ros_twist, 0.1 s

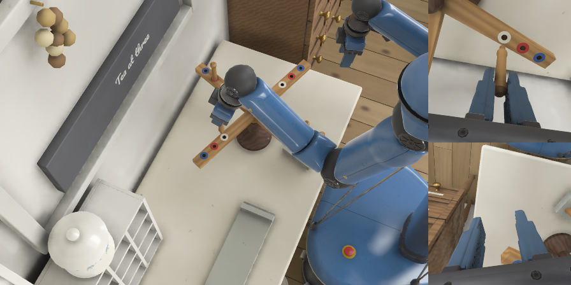R 305 -204 857, 9 3 -100, -38 93 -1, 40. L 537 155 919, 29 0 -96, 0 100 0, 17. Base. Camera 157 808 2239, 24 -39 -89, -90 -42 -6

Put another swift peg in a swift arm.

right_twist: {linear: {x: 0.000, y: 0.000, z: 0.000}, angular: {x: 0.00, y: 0.00, z: 0.00}}
right_gripper: {position: 0.040}
left_twist: {linear: {x: 0.008, y: 0.050, z: -0.004}, angular: {x: 0.00, y: 0.00, z: 0.00}}
left_gripper: {position: 0.008}
cmd_vel: {linear: {x: 0.000, y: 0.000}, angular: {z: 0.00}}
